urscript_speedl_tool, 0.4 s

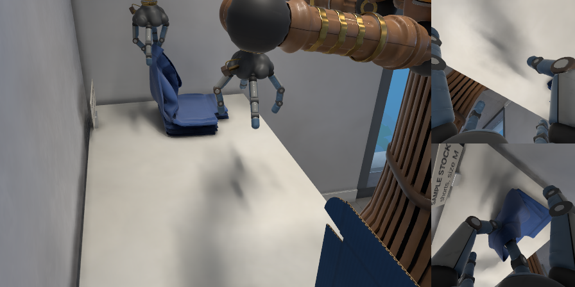R -238 466 1545, 0 100 0, 100 0 2, 0, tips 0 -17 177, 115 0 177, 1 3 179, -116 0 177. L 103 502 1112, 0 100 0, -100 0 -6, 140, tips 0 80 179, 146 0 157, 0 -79 179, -144 0 159. Base. Camera 740, 0 49 87, 100 -1 0

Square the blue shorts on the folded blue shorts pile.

speedl(in_tool([-0.001, -0.011, -0.003, 0.00, 0.00, 0.00]), a=5) # right
rq_move(255) # right
set_thumb([0.000, 0.000, 0.000]) # right
set_index([0.000, 0.000, 0.000]) # right
set_middle([0.000, 0.000, 0.000]) # right
set_ring([0.000, 0.000, 0.000]) # right
speedl(in_tool([0.000, 0.000, 0.000, 0.00, 0.00, 0.00]), a=5) # left
rq_move(73) # left
set_thumb([0.000, 0.000, 0.000]) # left
set_index([0.000, 0.000, 0.000]) # left
set_middle([0.000, 0.000, 0.000]) # left
set_ring([0.000, 0.000, 0.000]) # left
set_base([0.000, 0.000, 0.000])
